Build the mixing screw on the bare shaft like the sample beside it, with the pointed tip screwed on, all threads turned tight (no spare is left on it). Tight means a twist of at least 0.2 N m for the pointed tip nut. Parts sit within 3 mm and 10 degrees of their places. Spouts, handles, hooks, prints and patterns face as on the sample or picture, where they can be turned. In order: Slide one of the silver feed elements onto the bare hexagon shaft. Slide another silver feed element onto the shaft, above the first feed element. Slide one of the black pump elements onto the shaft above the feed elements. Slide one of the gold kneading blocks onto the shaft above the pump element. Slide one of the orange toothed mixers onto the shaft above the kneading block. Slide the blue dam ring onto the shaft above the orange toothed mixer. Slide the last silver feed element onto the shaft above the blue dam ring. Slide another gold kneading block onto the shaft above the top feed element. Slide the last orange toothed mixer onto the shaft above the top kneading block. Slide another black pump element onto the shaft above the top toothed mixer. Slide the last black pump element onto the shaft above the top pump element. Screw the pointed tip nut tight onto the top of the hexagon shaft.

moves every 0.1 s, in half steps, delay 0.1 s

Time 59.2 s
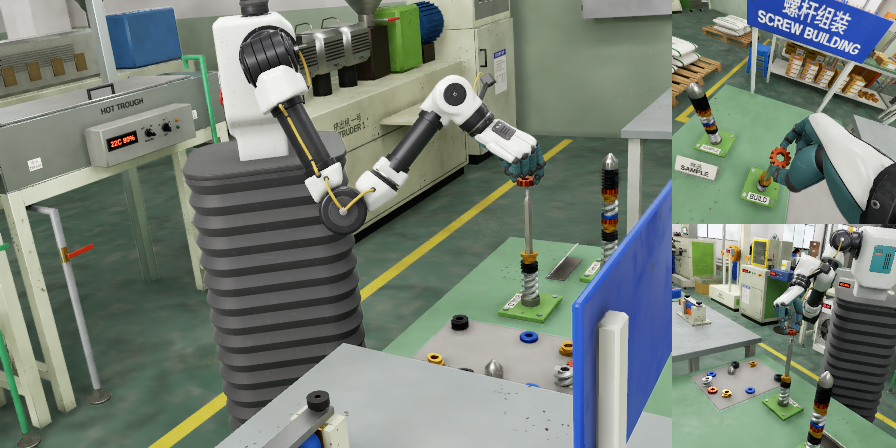C519 R584610609524593528575500434018t515525624i516569625m507545563r490542556l478542551e491617611

R497496500t501506499i500495499
Rt501505499i500496499m500500501
Rr500500501l500500501
Rt501504499m500499502r500499501
R499496504l501499501
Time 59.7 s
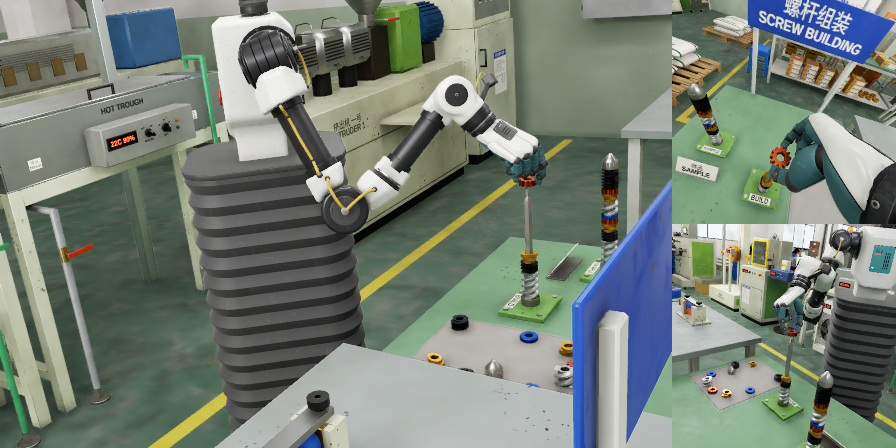C519 R584610609524593528575500434018t515524624i515570625m507545564r490543557l478542552e492617613

R496496504
Rt501506499i501494499r500500501
hold
hold
R500514503500502500500
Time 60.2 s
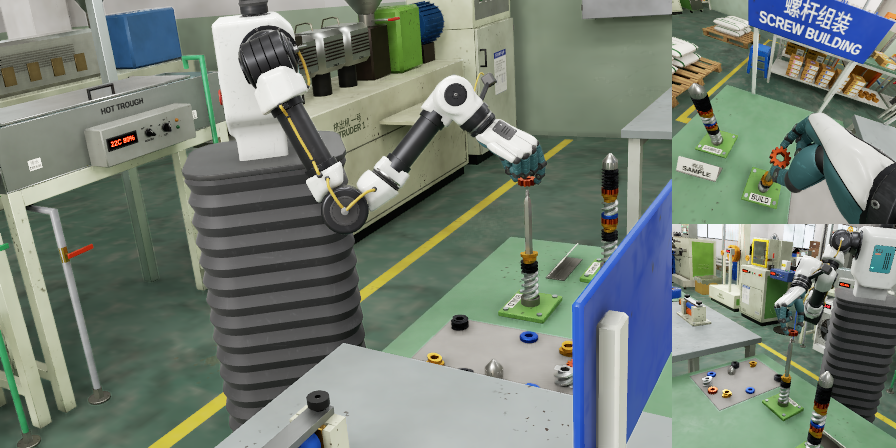C519 R584610609524593528575500434018t515524624i515569625m507544565r490542558l479541552e492618614

R501532501500504500500
R500548500
R499554501
R497568503
R497586503
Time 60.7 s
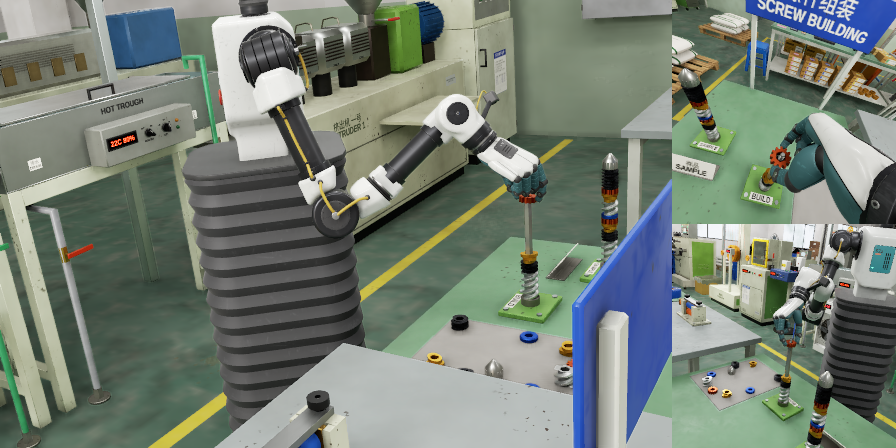C519 R584621609524593527574500433018t516524624i516569625m507544565r490542558l479541552e487620615

R499598501
R499598501t500505499i500496499
R499578501t500502500i500499500
R499556501t500499500i500501500
R499528501t500497500i500503500
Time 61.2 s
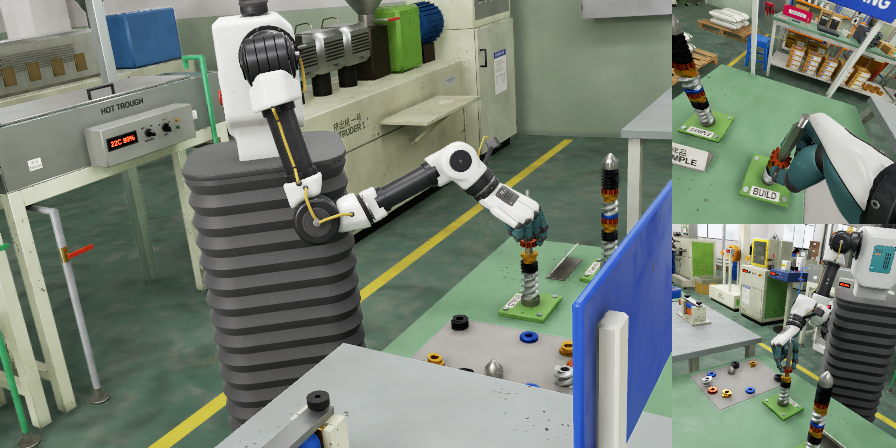C519 R584645609524593527574500433019t516523624i515570625m507544565r490542558l479541552e476623618

R499508501t500495500i500505500
Rt500493500i500507500m500499504r500498503l500500502
Rm500500506r500499505l500499503
Rm500500506
Rm500500505r500500504
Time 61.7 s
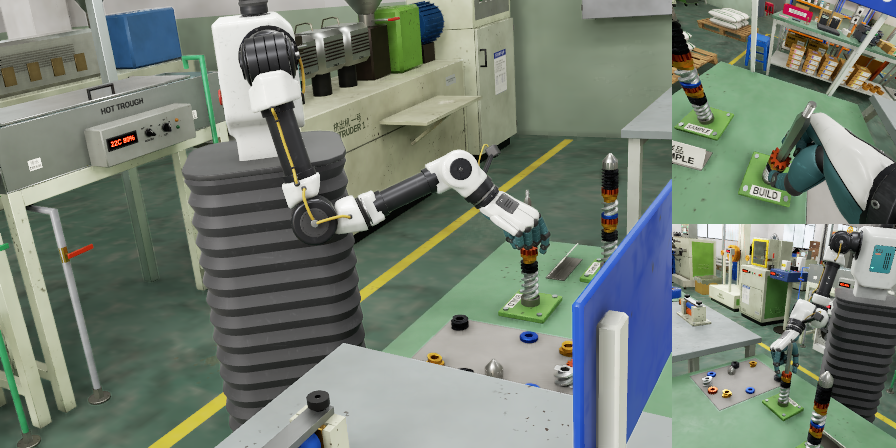C519 R584647609524593527574500433030t515516624i515577625m507544570r490541562l479540555e476623618

Rm500500504l500500502
R500498500r500500502
Rr500500502
Rl500500502
Rr500499501
hold
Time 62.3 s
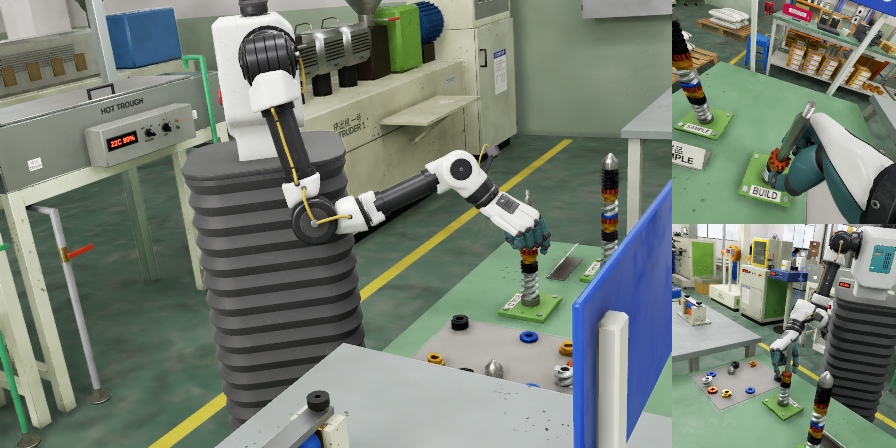C519 R584647609524593527574500433031t515515624i515578625m507544574r490541566l478540558e476623618

R490494491l500500501
R473490473
R460498449500506500500
R453518430500518500500l501499501
R460542422500528500500
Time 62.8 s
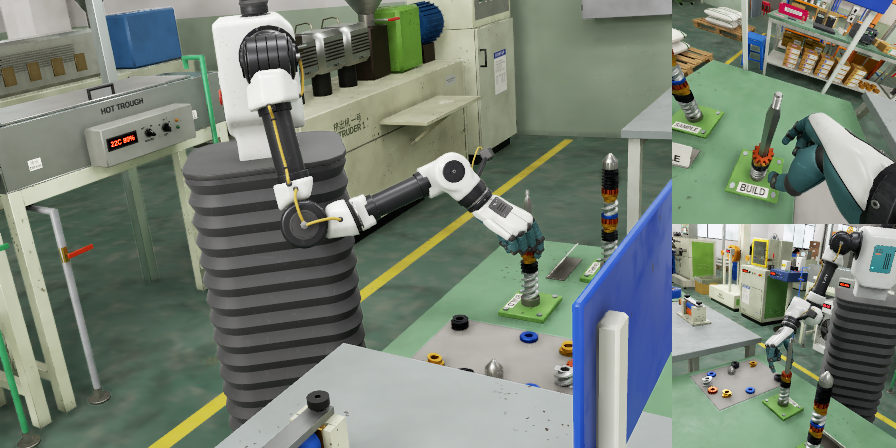C519 R579647601525593526572500431031t516515624i515578625m507544574r490540566l478540559e471622610

R467560421500534500500
R477568424500538500500
R479570426500538500500
R482562434499534499500
R482548448499528499500
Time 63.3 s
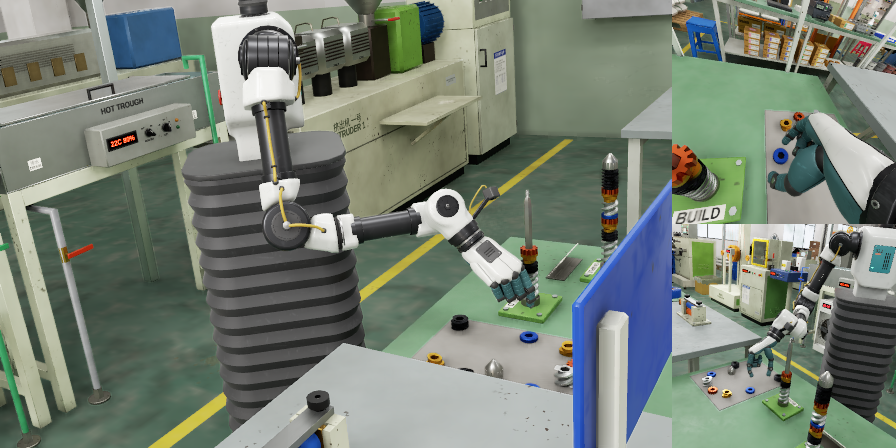C519 R571665579533593517545501411031t516515624i515578625m507544574r490540566l479539560e463619600

R489528468500518500500
R495512485500508500500
hold
hold
hold
hold
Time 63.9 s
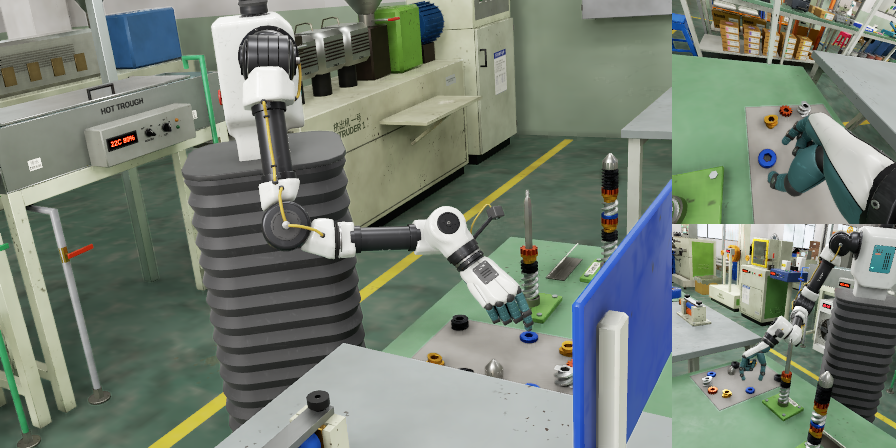C519 R570669574534593514538501407031t516515624i515578625m507544574r490540566l479539560e463619599

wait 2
R514514505
R529530507
R526540507
R514538505t500506500i500495500
R507526504t500512500i500489500
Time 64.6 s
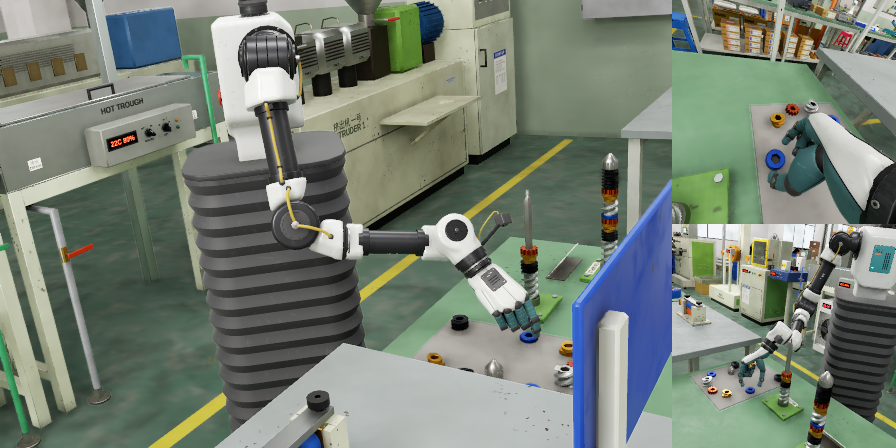C519 R574675575534593515538501407031t516515624i515578625m507544574r490540566l479539560e468620603

R504506504500502500500i500489500
Rt500504500i500497500l500500499
Rt500506498i501495498m500500497r500500497l500500498
Rt500504499i501496499l501500497
Rm500500497r500500497
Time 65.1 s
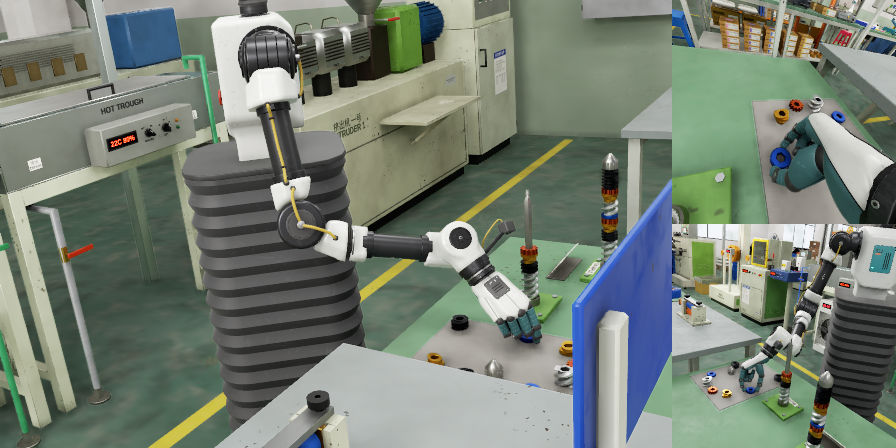C519 R575678575534593514537501407018t516523624i516569625m507544572r490540564l479539558e470620605

Ri500497500m500500497r500500497l500500497
Rm500500497
Rm500500497r500501498l500501499
hold
hold
R500468500500498500500
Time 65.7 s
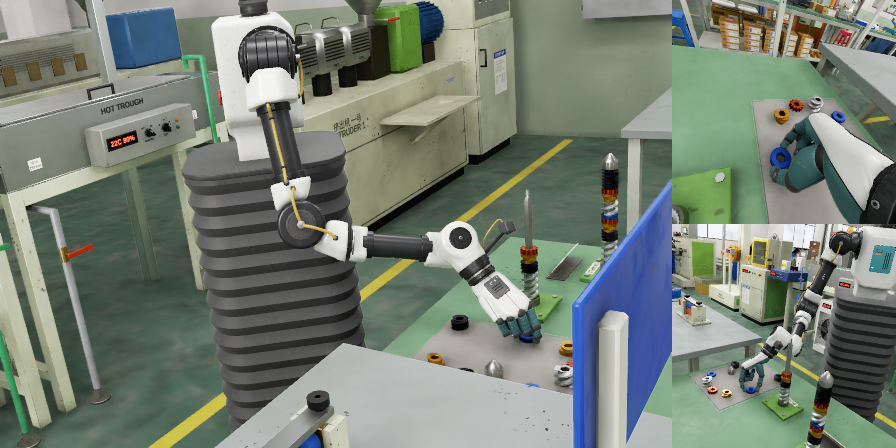C519 R575678575534593514537501407018t516523624i516569625m507544568r491540561l479540555e470620605

R501436501500496500500
R505406510499492499500t500505499i500495499r499501499l500500499
R504394520500486500500
R507384528500480500500t500506499i500494499
R510384534500478500500t501507499i501493499m500500499r500501499l500501499
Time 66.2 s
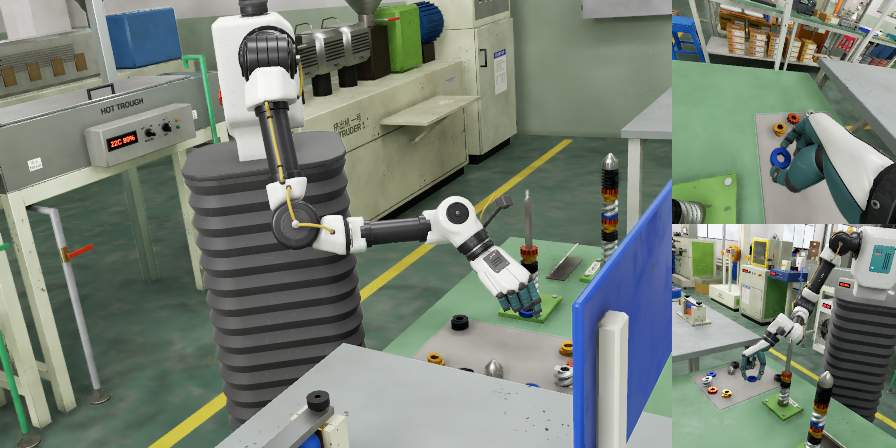C519 R575662577534593516542500409018t515524624i515570625m507544568r490541560l479540555e467619600

R511388538500478500500t501508499i501492499m500500498r500501498l500501498
R511388538500478500500t501509498i501491498m500500497r500501497
R511388538500476500500i501490498l500501498
R511390538500476500500t501509498m500501498r500501498
R513390542500476500500m500501498l500501499
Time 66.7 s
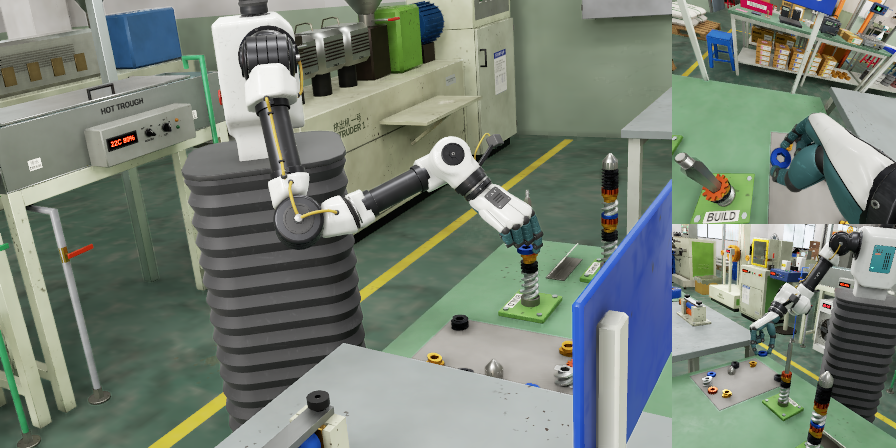C519 R578633586530593522559500419017t515524624i515569625m507544565r490542557l478541552e471614591

R515394546500478500500
R520416567500480500500
R525442585500482500500
R523476584500488500500
R517494567500494500500
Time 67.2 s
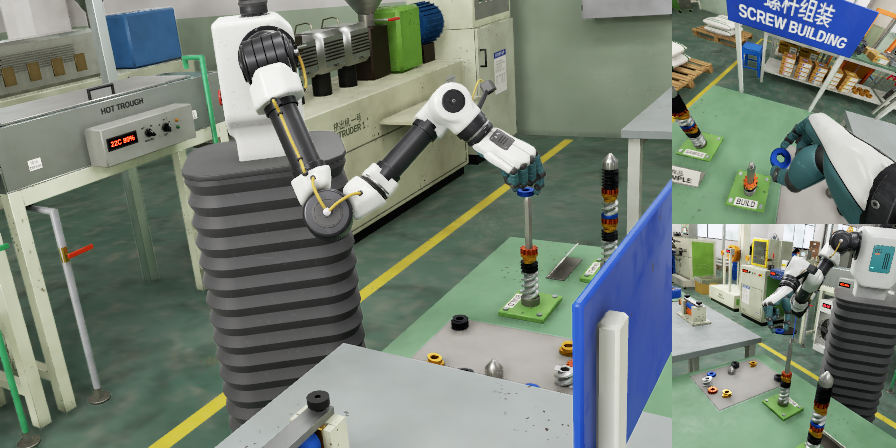C519 R583610603525593528574500433018t515524624i515569625m507545563r490543556l478542551e490616606

R507502537
R502498513
hold
hold
R499514501
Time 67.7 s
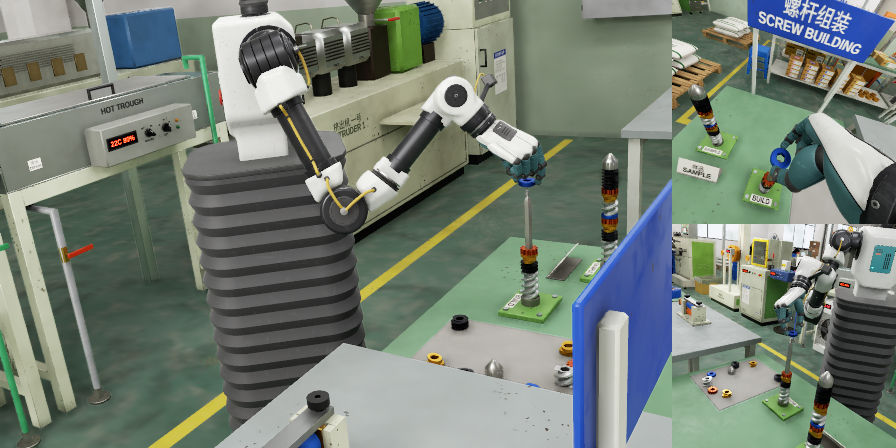C519 R584610609525593528575500434018t515524624i515569625m507545563r490543556l478542551e492618613

R499530504500502500500
R497544503
R497548503500502500500
R499564501
R499578501
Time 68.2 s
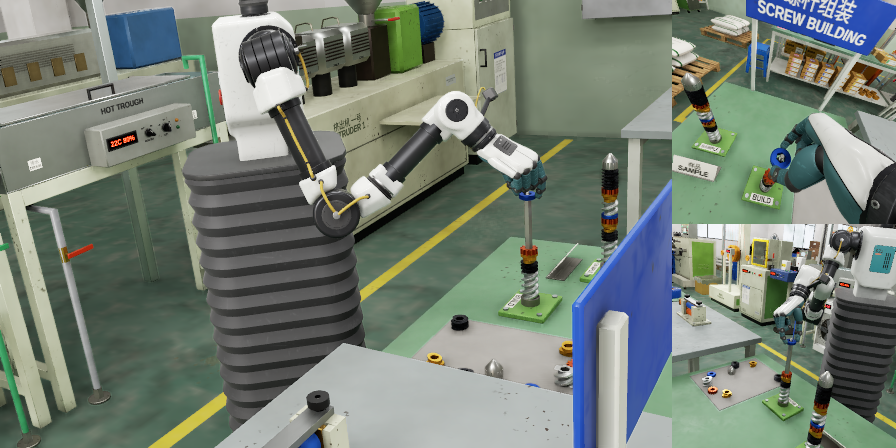C519 R584620609525593528574500433018t515524624i515569625m507545563r490543556l478542551e485620615

R499590501t501508499i501492498r500500499
R499588501t501505499i501495499
R499574501t500502500i500498500r499500500
R499550504t500499500i500501500r500500501
R499522504t500497500i500503500
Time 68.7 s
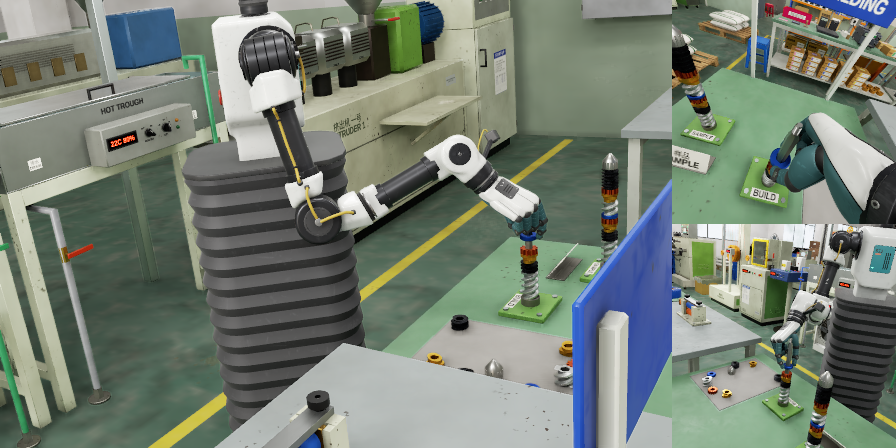C519 R584641609525593528574500433019t515523624i515569625m507545563r490543556l478542551e478622617

R499506501t500495500i500505500
Rt500492500i500509500m500499505r500500503l501498503
Rt500495500i500506500m500498507r500500504l500499503
Rm500499508r500498506l501498505
R497496500m499500506r500500504l500500503
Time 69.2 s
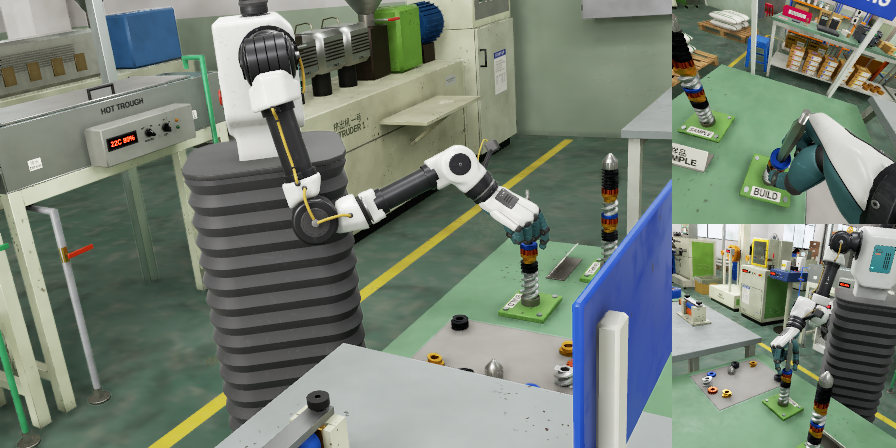C519 R584644609525593528574500433029t515517624i515578626m507544567r490543559l478541554e476623618

R482492484m499500504r500500502l500500503
R466490460500502500500m500500503r500500502l500500502
R462498432500508500500
R467510412500514500500
R479522402500520500500r500499501l500500501
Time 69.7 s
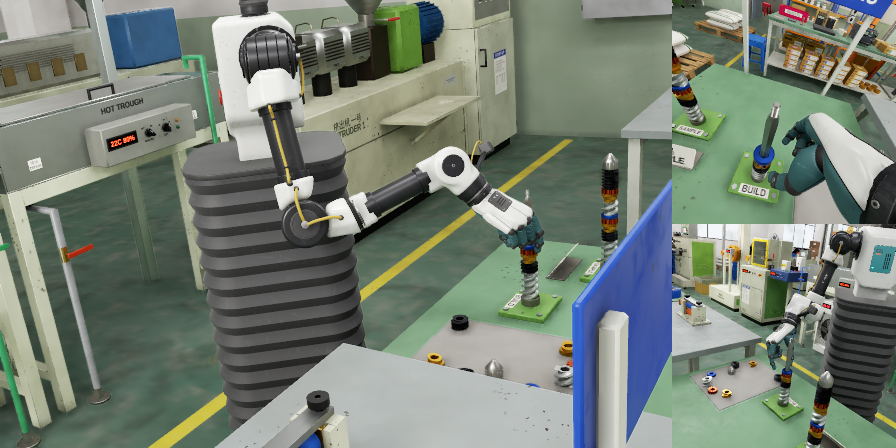C519 R578644599526593527572500430030t515516624i515578626m506543574r490541564l478540558e468619601

R490532398500526500500r500499501
R496536398500528500500
R497536400499528499500r500499501l501499501
R497536400499528499500
R497534400499528499500
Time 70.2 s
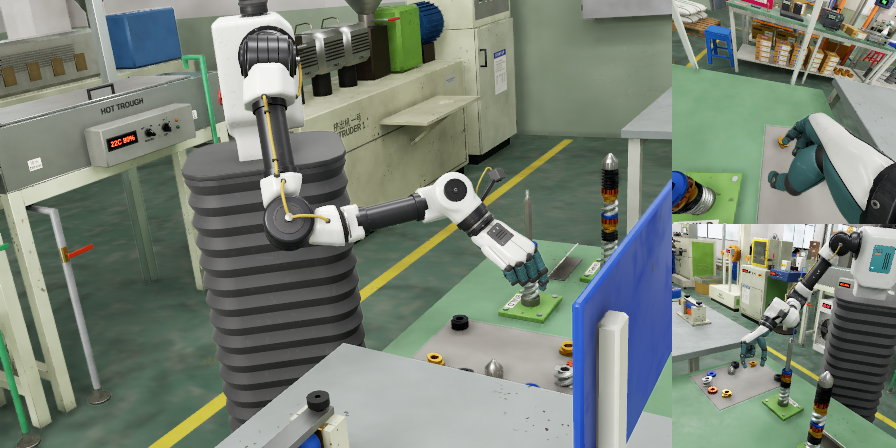C519 R576653572532593520554500416030t515516624i515578626m507543574r490540566l479539559e466612586

R496534398500528500500
R496534398500528500500
R496536398499528499500
R496534404499526499500
R497528421499522499500
